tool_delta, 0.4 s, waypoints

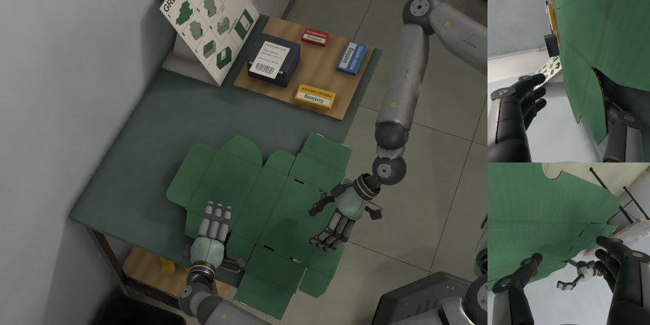R 105 1506 701, -68 68 -29, 11 -29 -95, 85, tips 0 -52 145, 23 50 146, 0 50 147, -23 50 147. L -147 1506 727, 14 23 96, -28 94 -19, 73, tips 0 47 145, 23 -45 147, 0 -45 147, -23 -45 147. Base. Camera 2371, -4 86 51, 100 5 0

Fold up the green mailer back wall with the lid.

R501489527483483487501t500499500i500500500m500499500r500499500 L500500500t500500500i500500500m500500500r500500500 B500500500
